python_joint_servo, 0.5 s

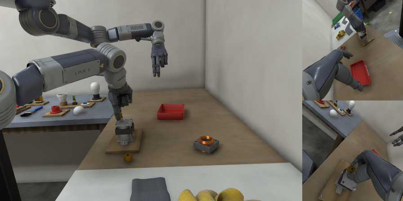R joints -14 52 -60 67 68 -70 -44, 359 211 99, 0 -1 -100, -33 95 -1, 13, tips 16 27 125, 15 66 125, 7 44 64, -10 41 58, -22 41 52. L joints 76 81 -77 48 111 -101 -100, 419 525 207, 0 0 -100, -27 96 0, 96, tips 15 12 123, 24 -105 124, 6 -106 125, -10 -40 66, -21 -39 60. Torso joints 627. Base. Camera 692 -389 326, -31 91 -26, 95 30 -6
right.servo_j([-0.248, 0.914, -1.051, 1.174, 1.190, -1.221, -0.766])
right.gripper.move(0.013)
right.move_thumb(0.016, 0.027, 0.125)
right.move_index(0.015, 0.066, 0.125)
right.move_middle(0.007, 0.044, 0.064)
right.move_ring(-0.010, 0.041, 0.058)
right.move_little(-0.022, 0.041, 0.052)
left.servo_j([1.334, 1.406, -1.339, 0.832, 1.929, -1.763, -1.741])
left.gripper.move(0.096)
left.move_thumb(0.015, 0.012, 0.123)
left.move_index(0.024, -0.105, 0.124)
left.move_middle(0.006, -0.106, 0.125)
left.move_ring(-0.010, -0.040, 0.066)
left.move_little(-0.021, -0.039, 0.060)
torso.move(0.627)
base.move(0.000, 0.000, 0.000)

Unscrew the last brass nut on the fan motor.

right.servo_j([-0.299, 0.717, -1.068, 1.491, 0.309, -1.274, 0.544])
right.gripper.move(0.017)
right.move_thumb(0.016, 0.025, 0.124)
right.move_index(0.015, 0.069, 0.125)
right.move_middle(0.006, 0.043, 0.070)
right.move_ring(-0.010, 0.041, 0.063)
right.move_little(-0.022, 0.040, 0.055)
left.servo_j([1.332, 1.406, -1.339, 0.829, 1.929, -1.763, -1.743])
left.move_index(0.023, -0.106, 0.124)
left.move_ring(-0.010, -0.041, 0.066)
left.move_little(-0.021, -0.039, 0.061)
